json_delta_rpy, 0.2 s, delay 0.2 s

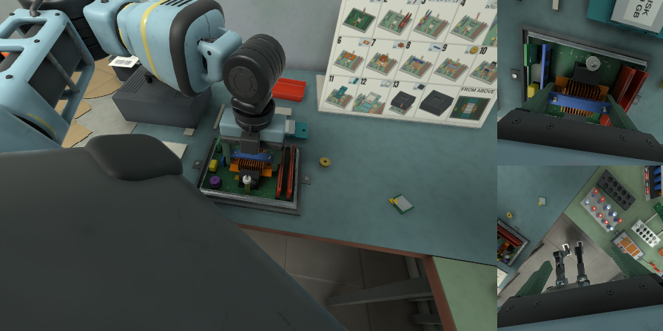R 387 -192 316, 0 0 -100, 0 -100 0, 110. L 403 233 39, -1 0 -100, 55 -83 0, 91. Base. Head 43 54. Camera 198 50 400, 43 40 -81, 69 -73 0

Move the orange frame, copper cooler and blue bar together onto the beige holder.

{"left": {"position": {"x": 0.0, "y": 0.0, "z": 16.1}, "grip": 0.78}}
